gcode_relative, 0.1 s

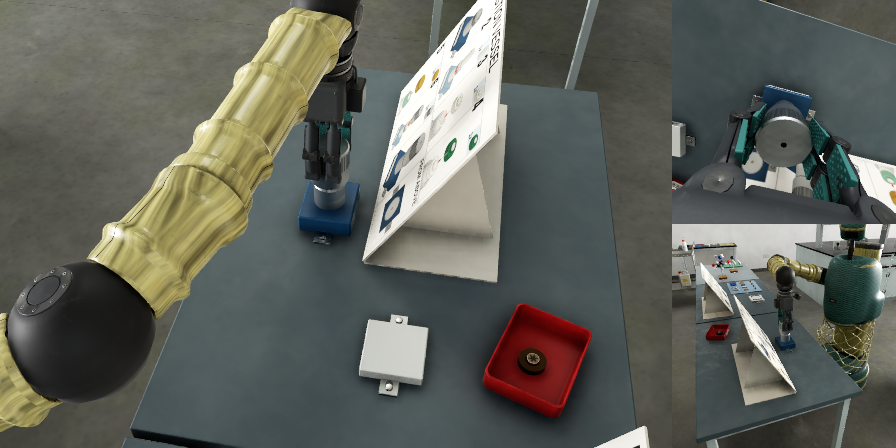R 851 189 117, 0 0 -100, 42 91 0, 56. Base. Camera 692 -586 794, 15 68 -72, 98 -22 0

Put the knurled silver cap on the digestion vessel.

G91 G1 X1.2 Y-0.4 Z2.1 A0.2 B-0.2 C0.0 S45.5
